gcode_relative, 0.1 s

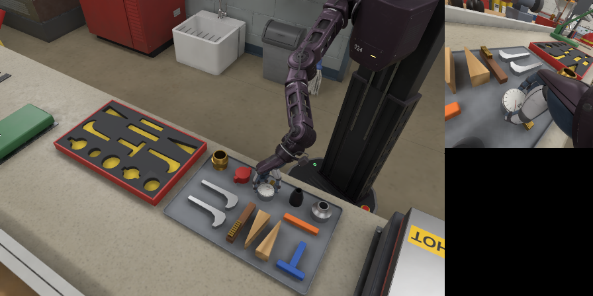R 635 133 29, 22 32 -92, 82 -57 0, 33, tips 13 7 105, 13 67 105, 5 36 57, -8 34 51, -18 33 46. Base. Camera 1075 555 849, -38 -57 -73, -83 56 0

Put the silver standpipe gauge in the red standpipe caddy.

G91 G1 X-1.0 Y-0.1 Z1.1 A0.0 B0.0 C0.0 S17.6
M100 (thumb) -0.1 2.5 -0.9
M100 (index) -0.6 -1.7 -0.4
M100 (middle) 0.0 1.0 -0.9
M100 (ring) 0.0 1.0 -1.3
M100 (little) -0.4 1.1 -1.1
